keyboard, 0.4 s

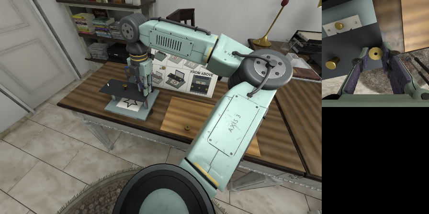R -79 364 428, 1 100 0, 84 -1 -54, 27. Base. Camera 519, 0 75 66, 100 0 0

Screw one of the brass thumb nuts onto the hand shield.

> s1 e46 x26
